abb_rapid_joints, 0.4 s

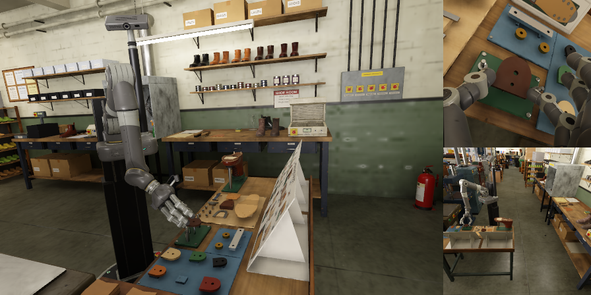R joints -1 54 1 128 122 61 -131, 581 161 891, 56 54 -63, 81 -49 30, 97, tips 0 -43 176, 30 77 179, 0 77 179, -30 26 176. Torso joints 875. Base. Camera 1471 -145 1367, -86 46 -21, 49 87 -7
MoveAbsJ [-0.9,53.6,0.8,127.7,122.3,60.7,-131.1], vmax, fine, tool0;
g_MoveTo 96.8;
Set_thumb [0.0,-43.3,175.5];
Set_index [30.3,76.8,178.8];
Set_middle [0.0,76.8,178.8];
Set_ring [-30.3,26.3,176.1];
Set_torso [874.7];
Set_base [0.0,0.0,0.0];

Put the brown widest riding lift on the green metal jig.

MoveAbsJ [-1.6,54.3,0.8,127.8,124.0,61.4,-131.9], vmax, fine, tool0;
g_MoveTo 81.3;
Set_thumb [0.0,-34.0,173.7];
Set_index [30.3,76.6,178.7];
Set_middle [0.0,76.6,178.7];
Set_ring [-30.3,14.4,172.6];
